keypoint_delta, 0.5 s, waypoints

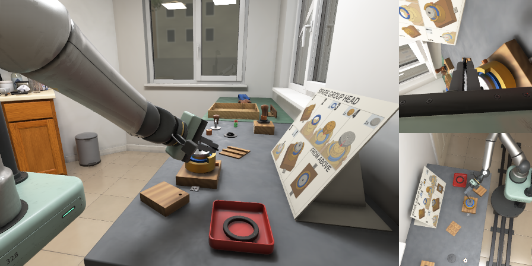R 33 202 559, 69 47 55, -44 87 -20, 4. Base. Camera 326, 0 28 96, 100 0 0

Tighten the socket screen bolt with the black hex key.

R474498511516506469518498474 B500500500
